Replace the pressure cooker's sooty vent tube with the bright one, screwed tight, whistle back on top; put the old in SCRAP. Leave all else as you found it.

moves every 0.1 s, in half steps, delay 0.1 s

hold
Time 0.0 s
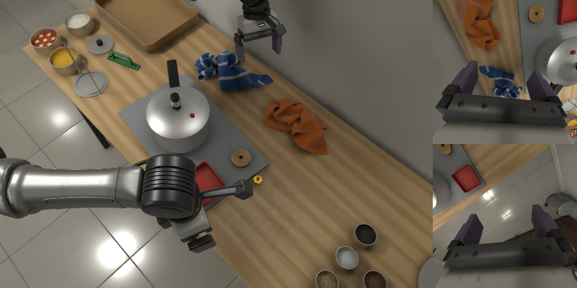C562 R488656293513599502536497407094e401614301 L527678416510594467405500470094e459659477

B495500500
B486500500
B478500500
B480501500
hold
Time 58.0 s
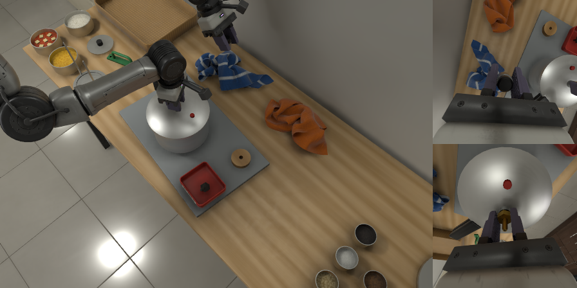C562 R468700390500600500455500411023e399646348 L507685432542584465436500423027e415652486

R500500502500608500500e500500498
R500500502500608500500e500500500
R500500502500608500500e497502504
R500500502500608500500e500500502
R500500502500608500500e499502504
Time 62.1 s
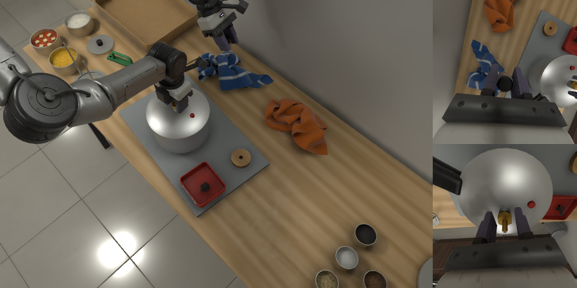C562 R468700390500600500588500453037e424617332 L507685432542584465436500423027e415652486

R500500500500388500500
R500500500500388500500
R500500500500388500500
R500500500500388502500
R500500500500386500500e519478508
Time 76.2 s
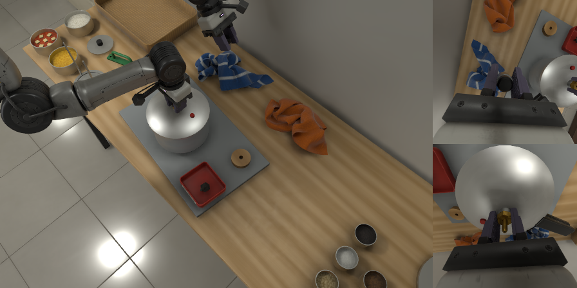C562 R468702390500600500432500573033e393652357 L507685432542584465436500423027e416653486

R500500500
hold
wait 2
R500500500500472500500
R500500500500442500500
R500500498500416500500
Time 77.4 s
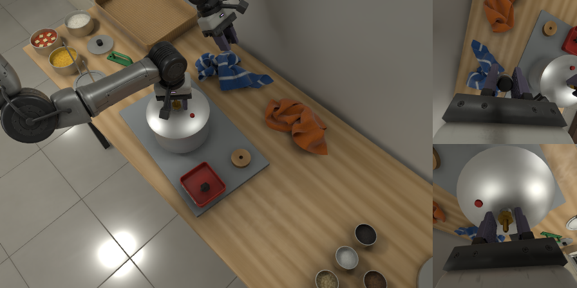C562 R468701390500600500404500473037e403642343 L507685432542584465436500423027e415653486

R500500500500388500500
R500500500500386500500
R500500500500388500500
R502498500500388500500
R500498500500388502500
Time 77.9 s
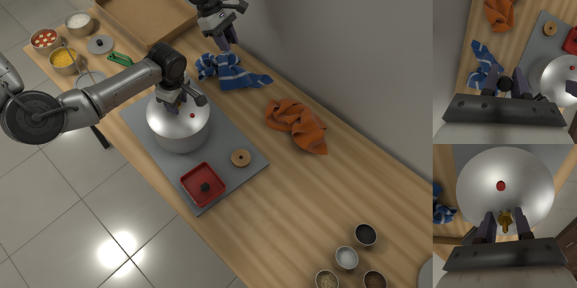C562 R468702390501600500464500407037e411633336 L507685432542584465436500423027e415652486

R500500500500388502500
R500500500500388500500
R500500500500386500500
R500500500500386500500
R502500500500388502500
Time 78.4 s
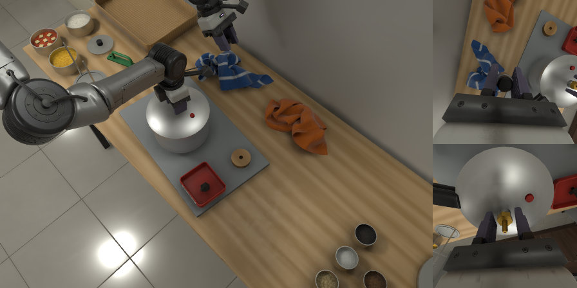C562 R468702390501600500562499421037e420623333 L507685432542584465436500423027e415652486

R500500500500388502500
R500498500500388500500e540454504
R500498500502388500500
R500498500500388502500
R500500500500388500500
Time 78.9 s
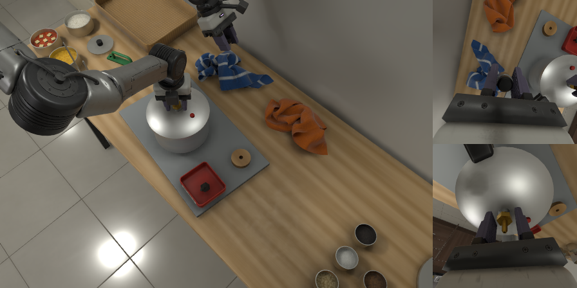C562 R468701390500600500599500513037e430611333 L507685432542584465436500423027e415652486

R500500500500388500500e513484505
R500500500500386500500e500500500
R500500502500386502500e498504500
R500500500500388500500e498502500
R500500500500388500500e498502500
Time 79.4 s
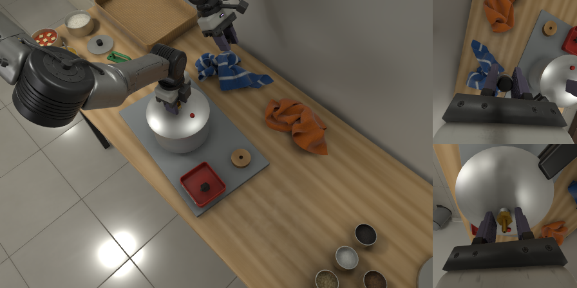C562 R468701390500600500530500595037e433607334 L507685432542584465436500423027e415652486

R500500500500388500500e504496503
R500500502500390500500
R500500500500404500500
R500500498498426500500
R500500500500458500500
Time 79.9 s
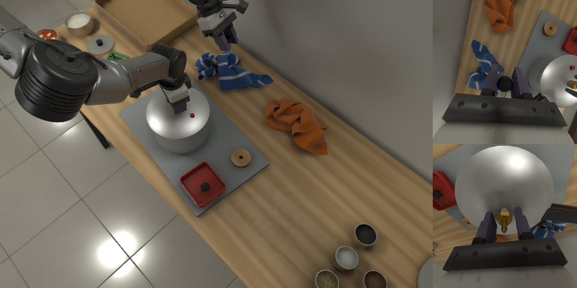C562 R468701390500600500446500584037e436604335 L507685432542584465436500423027e415652486

hold
hold
R500500498498500500463
hold
hold
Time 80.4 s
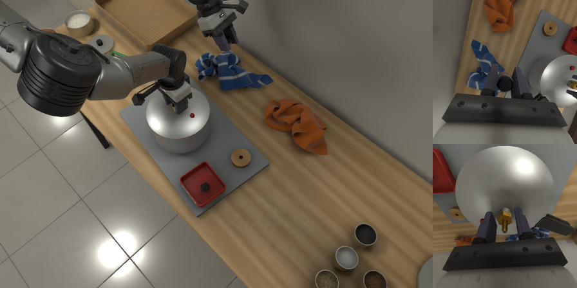C562 R468701390500600500431500573037e438602336 L507685432542584465436500423027e415652486

hold
hold
hold
hold
hold
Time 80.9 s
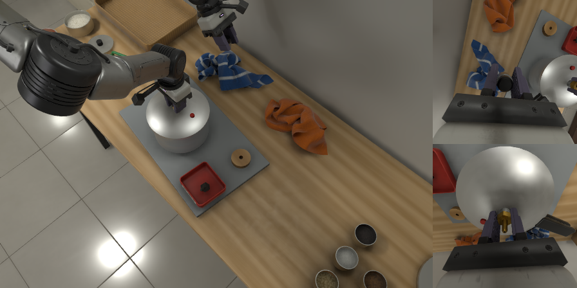C562 R468701390500600499431501572023e438602336 L507685432542584465436500423027e415652486

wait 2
R502500500500528500500
R502500500502558500500
R502500500502584500500
R502500500500602500500
R502500500500610500500
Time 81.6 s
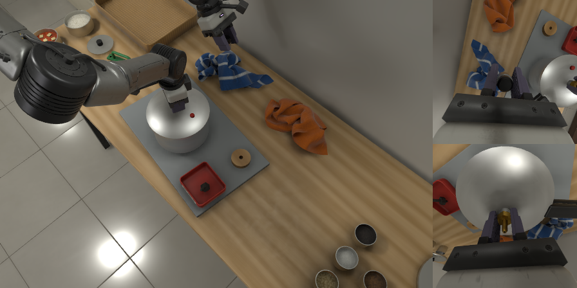C562 R468701390500600499481501598023e433607334 L507685432542584465436500423027e415652486

R502500500502612500500
R502500500500612498500
R502500500500612498500
R502500500502612498500
R502500500500612500500
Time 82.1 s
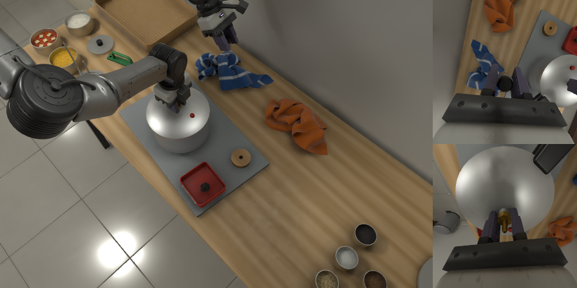C562 R468702390500600500567500574023e426616333 L507685432542584465436500423027e415652486

R502500500500612500500
R502500500500612498500
R502500500500610498500e459546510
R502500500500610498500
R502500500500612498500
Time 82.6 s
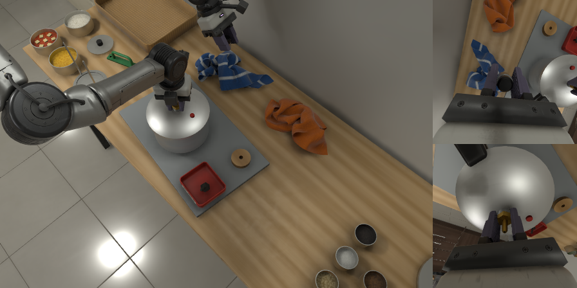C562 R468702390500600500596500472023e415629335 L507685432542584465436500423027e415652486

R502500500500612498500
R502500500500612498500
R502500500500612500500
R502500500500612500500
R502500500500610498500
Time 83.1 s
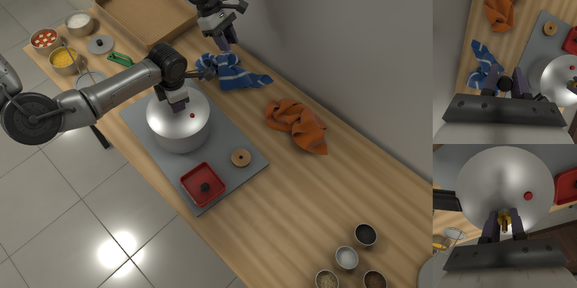C562 R468702390500600500535500406023e407637339 L507685432542584465436500423027e415652486

R502500500500610500500
R502500500500612500500
R502500500500612500500e475530534
R502500500500612500500e489514516
R502500500500612500500e500500502
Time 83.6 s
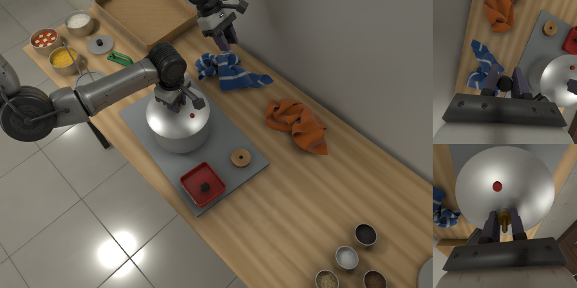C562 R468702390500600500431500428023e398647349 L507686432542584465436500423027e415653486

R502500500500610500500e500500502
R502500500500610500500e500502502
R502500500500610500500e500502502
R502500500500602500500
R502500500500592500500
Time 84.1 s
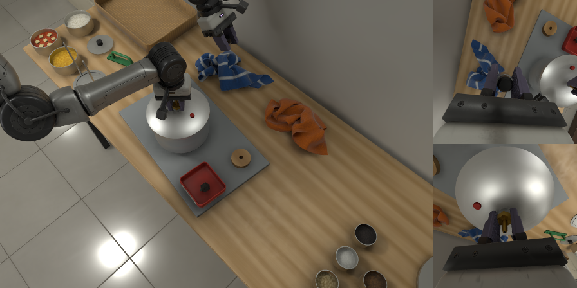C562 R468702390500600500402500518023e397648350 L507685432542584465436500423027e415652486

R502500500500576500500
R502500500500560500500
R502500500500544500500
R502500500500532500500
R502500500500518500500
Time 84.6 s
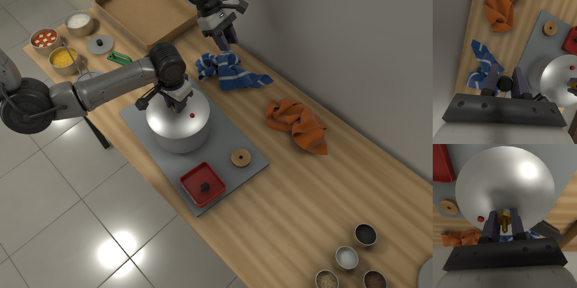C562 R468702390500600500422500563023e394652357 L507685432542584465436500423027e415652486

hold
hold
R500500500500504500519
hold
hold
hold
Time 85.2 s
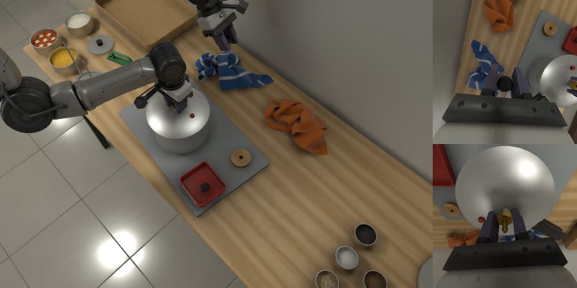C562 R468702390500600500424500565037e393652358 L507685432542584465436500423027e415652486

hold
hold
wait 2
R500486500 L492500490500506500500e491500484
R500468500 L482500478500512500500e481498472
R501448494500500498500 L467500461500522500500
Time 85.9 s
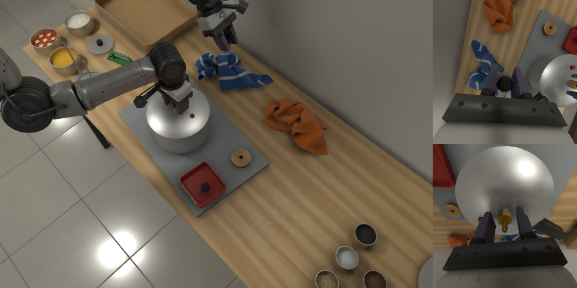C562 R468700391500600500425500566042e393652357 L506686431541584464434500425027e414652483

R501438486499500496500 L455500448500530500500
R505450456494500487500 L448502441500536500500
R505470423491500476500e469486439 L445502436500538500500
R507482402488500469500 L444502434500538500500
R508486398488500467500 L443502436500538500500e515504509
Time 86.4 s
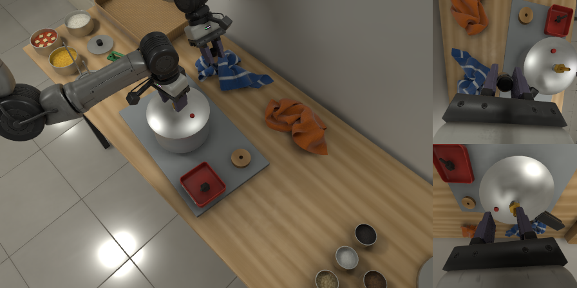C562 R469688379513599495425513565042e388649346 L493686416529584454415500447027e413652483

R508488398488500467500 L445500438500538502500e519506506
R508488398488500467500 L445500438500538502500e520508500
R507486402488500469500e449476447 L445500436500538500500e522510492
R505488413489500471500e462462433 L445502438500536500500e521510488
R505492434492500478500e479452433 L448508441500530500500e512508482
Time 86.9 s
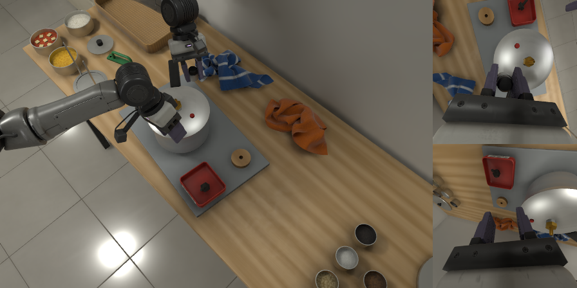C562 R471684352541590484433541562042e375642330 L479686399512584447402500479027e418654483

R503494454495500485500e493454442 L452512444500520500500e503504476
R502496478497500493500e501472465 L461514458500510500500
Re502490488 L473512470500504500500
L487506485
L495502495
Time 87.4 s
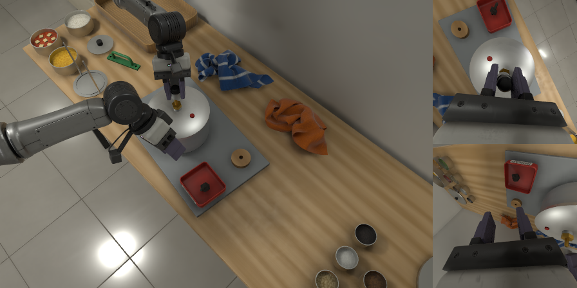C562 R472683344549585481438549561042e374636322 L468689388505584446400501492027e417654478

hold
hold
L496506497
L495516495
L496520497
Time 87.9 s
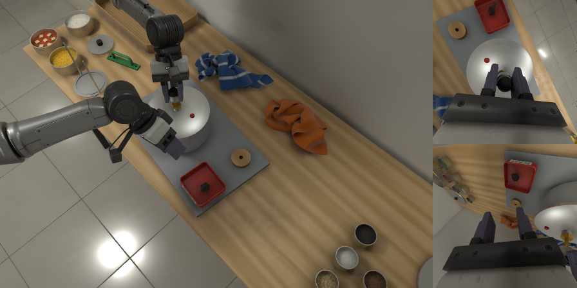C562 R472683344549585482437549561042e374636322 L468690387505584446400500492027e417654477

L498522500
L498530500
L498538502
hold
L499534506
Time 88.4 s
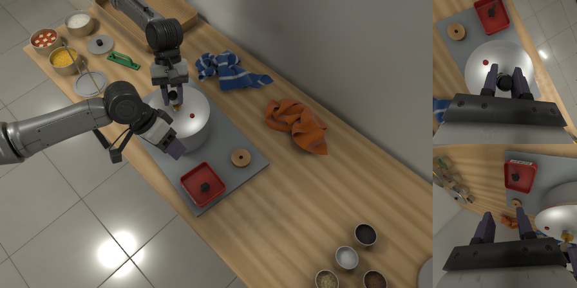C562 R472683344549585481438549561042e374636322 L468692386506583445400502492027e416654477

R497500504
hold
L493508503502500502519
hold
hold
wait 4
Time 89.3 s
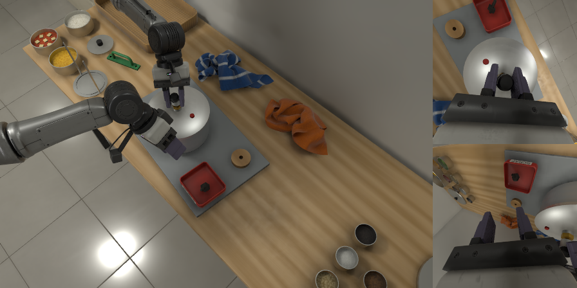C562 R472683344549585481438549561042e374636322 L468695386505584446400501492027e417654477

hold
L498502500
hold
hold
hold
L501484504
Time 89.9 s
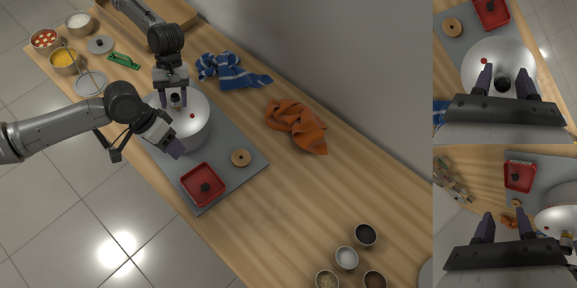C562 R472683344549585482437549561042e374636322 L467696387504584446400500492046e417654477

L500468510
L499448516
L502434523e497496516
L515430536
L531434551
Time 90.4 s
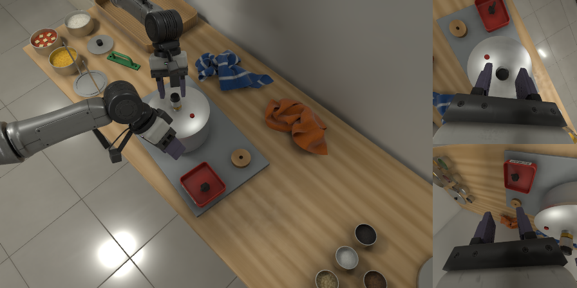C562 R472683344549585481437549561042e374636322 L468684391505584446400500492046e416653481

L537438558
L538442556e530506532
L532458545
L523472529
L510486512
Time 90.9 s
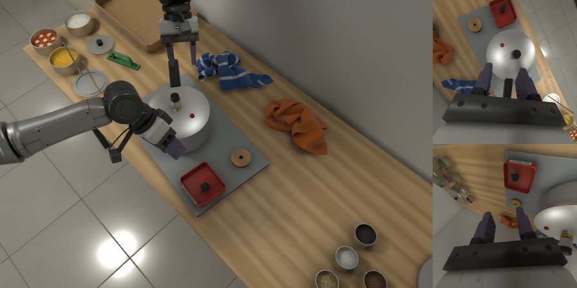C562 R472683344549585482437549561042e374636322 L477670404504584446400500492046e422654487

L503496505
hold
hold
hold
hold
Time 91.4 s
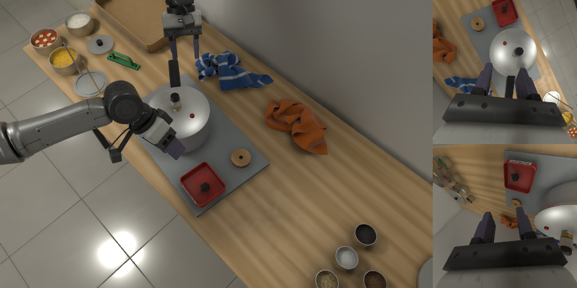C562 R472683344549585481437549561042e374636322 L477668405504584446400500492046e422654487

hold
hold
hold
hold
hold
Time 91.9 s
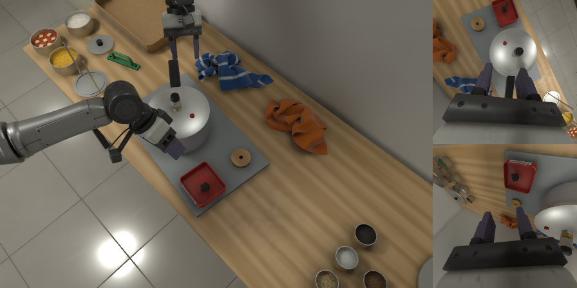C562 R472683344549585482437549561042e374636322 L477669405504584446400500492046e422654487

done
